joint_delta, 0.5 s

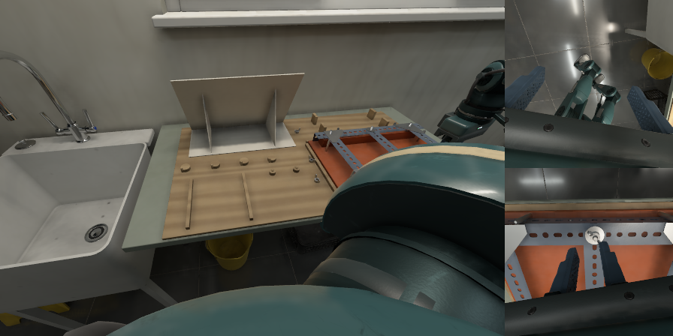R joints 36 130 -81 84 -51 63 145, 92 -707 138, -2 0 -100, 30 95 -1, 28. L joints 170 85 -134 125 -64 115 -98, 278 367 289, 1 0 -100, 62 -78 1, 110. Torso joints 418. Base. Head -39 43. Camera 94 -51 482, 57 -46 -68, -63 -78 0

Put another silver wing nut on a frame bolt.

R501499499498500500499500 L500499500501501499501500 B486451502
